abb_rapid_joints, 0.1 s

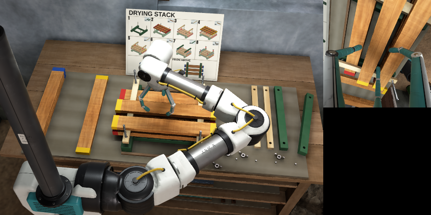R joints 96 57 -81 126 94 -97 -101, 508 -216 137, 3 1 -100, -99 16 -3, 89, tips 0 -59 199, 38 27 199, -38 27 199. Torso joints 283. Base. Camera -349 -327 1302, 59 7 -81, 10 -99 -1
MoveAbsJ [95.7,57.1,-80.6,126.4,94.4,-97.0,-101.5], vmax, fine, tool0;
g_MoveTo 88.9;
Set_thumb [0.0,-59.4,199.2];
Set_index [38.3,26.5,198.8];
Set_middle [-38.3,26.6,198.5];
Set_torso [283.1];
Set_base [0.0,0.0,0.0];

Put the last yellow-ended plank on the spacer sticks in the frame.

MoveAbsJ [98.4,48.3,-81.4,124.1,96.5,-97.8,-79.6], vmax, fine, tool0;
g_MoveTo 106.4;
Set_thumb [0.0,-64.4,199.2];
Set_index [48.9,28.9,199.7];
Set_middle [-48.7,29.3,198.8];
Set_base [-0.1,0.0,0.0];
